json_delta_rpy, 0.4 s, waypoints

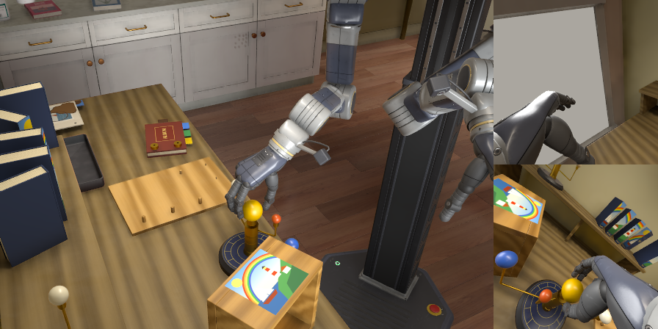R 497 -185 156, 11 -6 -99, 88 -46 13, 51, tips 15 13 125, 24 79 125, 6 80 125, -10 40 61, -21 39 55. L 582 242 388, 52 -5 -85, -58 -76 -31, 96, tips 15 12 123, 21 -106 124, 4 -106 125, -13 -107 122, -28 -104 102. Base. Camera 1170 270 847, -67 -47 -58, -58 82 1

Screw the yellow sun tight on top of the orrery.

{"right": {"position": {"x": -0.2, "y": 0.3, "z": -0.8}, "rotation": {"roll": 0.4, "pitch": 0.4, "yaw": 22.6}, "thumb": {"thumb_x": -0.1, "thumb_y": 0.3, "thumb_z": 0.0}, "index": {"index_x": 0.0, "index_y": 0.5, "index_z": 0.0}, "middle": {"middle_x": 0.0, "middle_y": 0.4, "middle_z": -0.1}, "ring": {"ring_x": 0.0, "ring_y": 0.3, "ring_z": 4.7}, "little": {"little_x": -0.1, "little_y": -0.1, "little_z": 3.7}}, "left": {"position": {"x": -0.1, "y": 0.0, "z": 0.1}}, "base": {"forward": -0.1, "left": 0.1, "turn_left": 0.0}}
